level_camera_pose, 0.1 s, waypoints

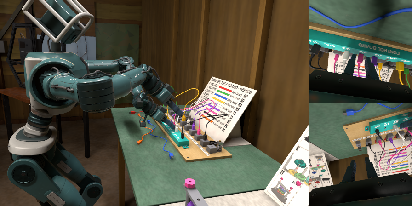R 101 268 903, 68 71 18, -26 0 97, 26. L 100 407 1124, 76 62 19, -24 0 97, 26. Base. Camera 467, 1 25 97, 100 -3 0
R525567476568571518474500597026 L525602531576562519476500597026 B500500500

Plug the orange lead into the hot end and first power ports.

R525567476569570519474500597026 L518594529576562519476500597026
